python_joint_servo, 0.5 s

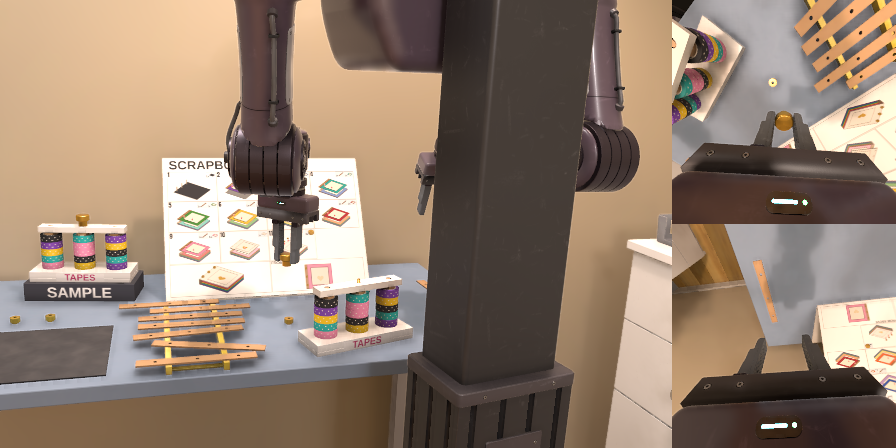R joints -23 -2 -1 120 21 -72 -12, 416 -255 207, 42 -7 -91, 17 99 0, 51. L joints 5 -2 -25 84 3 -89 -30, 444 56 123, 0 0 -100, 79 61 0, 25. Torso joints 935. Base. Camera -691 471 472, 89 -40 -23, -41 -91 4
right.servo_j([-0.399, -0.037, -0.022, 2.103, 0.369, -1.249, -0.208])
right.gripper.move(0.051)
left.servo_j([0.089, -0.038, -0.438, 1.459, 0.051, -1.555, -0.519])
left.gripper.move(0.025)
torso.move(0.935)
base.move(0.000, 0.000, 0.000)

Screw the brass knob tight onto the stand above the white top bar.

right.servo_j([-0.400, -0.036, -0.022, 2.106, 0.369, -1.250, -0.208])
left.servo_j([0.035, -0.016, -0.506, 1.541, 0.100, -1.572, -0.444])
left.gripper.move(0.020)
